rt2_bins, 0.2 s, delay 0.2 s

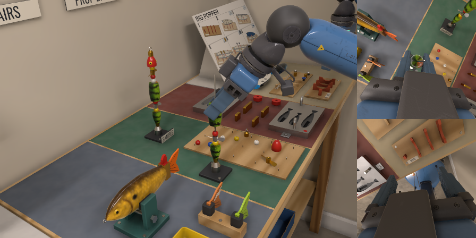R 496 32 122, 0 0 -100, 0 -100 0, 94. L 430 623 172, 49 37 -79, 61 -79 0, 27. Base. Camera -66 1063 489, 73 -51 -46, -59 -80 -6

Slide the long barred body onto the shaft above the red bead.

0 128 128 128 128 128 128 0 128 128 127 128 128 128 140 128 128 128
